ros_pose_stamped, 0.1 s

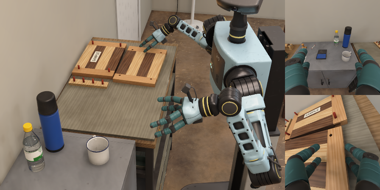R 349 -654 56, 76 2 -65, -28 -89 -36, 57, tips 19 -37 131, 19 36 131, -19 40 131, -19 -37 131. L 385 373 408, 90 -24 -38, -27 -96 -4, 112, tips 19 66 131, 19 -66 131, -19 -66 131, -19 66 131. Base. Camera 507 1335 1222, -6 -80 -60, -100 8 -1
right_pose: {position: {x: 0.3488, y: -0.6537, z: 0.0560}, orientation: {x: -0.883, y: 0.210, z: -0.406, w: 0.107}}
right_gripper: {position: 0.0567}
right_thumb: {thumb_x: 0.0186, thumb_y: -0.0365, thumb_z: 0.1311}
right_index: {index_x: 0.0186, index_y: 0.0364, index_z: 0.1313}
right_middle: {middle_x: -0.0186, middle_y: 0.0402, middle_z: 0.1314}
right_ring: {ring_x: -0.0186, ring_y: -0.0367, ring_z: 0.1308}
left_pose: {position: {x: 0.3853, y: 0.3726, z: 0.4077}, orientation: {x: 0.820, y: -0.123, z: 0.555, w: 0.061}}
left_gripper: {position: 0.1117}
left_thumb: {thumb_x: 0.0186, thumb_y: 0.0661, thumb_z: 0.1310}
left_index: {index_x: 0.0186, index_y: -0.0661, index_z: 0.1310}
left_middle: {middle_x: -0.0186, middle_y: -0.0661, middle_z: 0.1310}
left_ring: {ring_x: -0.0186, ring_y: 0.0661, ring_z: 0.1310}
base: {forward: 0.0000, left: 0.0000, turn_left: 0.000}

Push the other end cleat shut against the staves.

right_pose: {position: {x: 0.3494, y: -0.6531, z: 0.0555}, orientation: {x: -0.882, y: 0.211, z: -0.407, w: 0.109}}
right_gripper: {position: 0.0569}
right_thumb: {thumb_x: 0.0186, thumb_y: -0.0367, thumb_z: 0.1311}
right_middle: {middle_x: -0.0186, middle_y: 0.0331, middle_z: 0.1314}
right_ring: {ring_x: -0.0186, ring_y: -0.0366, ring_z: 0.1308}
left_pose: {position: {x: 0.3857, y: 0.3729, z: 0.4076}, orientation: {x: 0.820, y: -0.123, z: 0.555, w: 0.061}}
base: {forward: 0.0000, left: 0.0001, turn_left: 0.000}
